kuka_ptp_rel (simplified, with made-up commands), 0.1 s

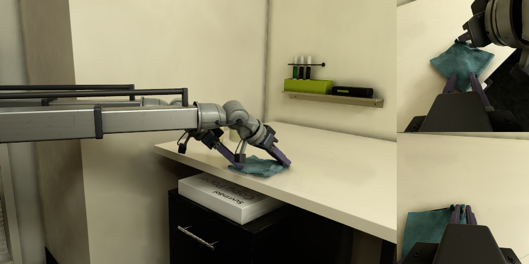R joints 27 209 209 19 -43 -25, 957 -575 766, 75 -13 -65, -17 -98 0, 13. L joints -39 233 233 -1 -43 2, 861 -482 757, 58 -45 -68, -61 -79 0, 32. Torso joints 432. Camera 149 -1140 1068, 63 74 -22, 76 -65 0

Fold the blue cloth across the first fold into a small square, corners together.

R: PTP_REL {A1 0.00, A2 0.1, A3 0.1, A4 0.01, A5 -0.06, A6 0.04}
R: GRIP(10.3)
